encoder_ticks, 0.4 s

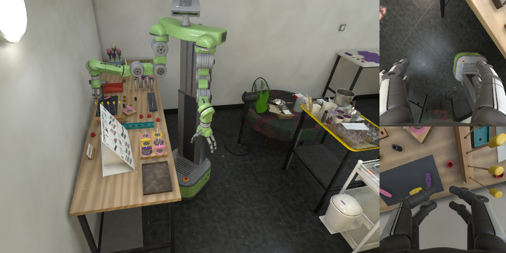R joints 38 2 80 25 51 -135 -20, 462 -493 188, 0 0 -100, 84 54 0, 26, tips 18 -21 147, 18 21 147, -18 21 147, -18 -21 147. L joints 36 -24 80 55 55 -142 109, 396 428 144, 0 0 -100, 0 -100 0, 126, tips 18 74 147, 18 -74 147, -18 -74 147, -18 74 147. Torso joints 807. Base. Camera 1407 1015 1122, -67 -46 -58, -59 81 4
2479,2074,2955,2327,2626,508,1822,26,18,-21,147,18,21,147,-18,21,147,-18,-21,147,2460,1773,2955,2669,2677,435,3289,126,18,74,147,18,-74,147,-18,-74,147,-18,74,147,807,0,0,2048

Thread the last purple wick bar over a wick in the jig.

2546,2025,2844,2410,2538,639,1686,26,18,-22,147,18,21,147,-18,21,147,-18,-21,147,2460,1774,2954,2669,2676,435,3289,126,18,74,147,18,-74,147,-18,-74,147,-18,74,147,807,0,0,2048
